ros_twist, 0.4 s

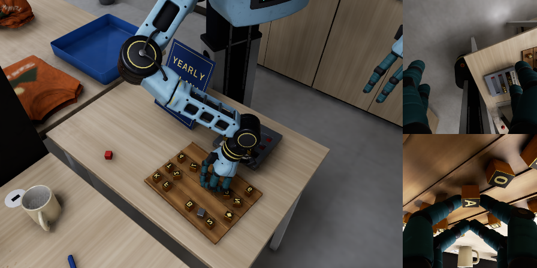R 365 -361 45, -12 -40 -91, 96 -29 0, 16, tips 19 -15 131, 19 17 131, -19 5 127, -19 -7 127. L 511 37 360, 0 0 -100, 0 -100 0, 112, tips 19 66 131, 19 -66 131, -19 -66 131, -19 66 131. Base. Camera 811 -626 836, -59 32 -75, 47 88 0

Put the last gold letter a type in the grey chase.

right_twist: {linear: {x: -0.073, y: 0.122, z: 0.054}, angular: {x: -0.05, y: -0.08, z: -0.53}}
right_gripper: {position: 0.001}
right_thumb: {thumb_x: 0.000, thumb_y: 0.000, thumb_z: 0.000}
right_index: {index_x: 0.000, index_y: 0.002, index_z: 0.003}
right_middle: {middle_x: 0.000, middle_y: 0.002, middle_z: 0.003}
right_ring: {ring_x: 0.000, ring_y: -0.002, ring_z: 0.003}
left_twist: {linear: {x: 0.000, y: 0.000, z: 0.000}, angular: {x: 0.00, y: 0.00, z: 0.00}}
left_gripper: {position: 0.112}
left_thumb: {thumb_x: 0.000, thumb_y: 0.000, thumb_z: 0.000}
left_index: {index_x: 0.000, index_y: 0.000, index_z: 0.000}
left_middle: {middle_x: 0.000, middle_y: 0.000, middle_z: 0.000}
left_ring: {ring_x: 0.000, ring_y: 0.000, ring_z: 0.000}
cmd_vel: {linear: {x: 0.000, y: 0.000}, angular: {z: 0.000}}
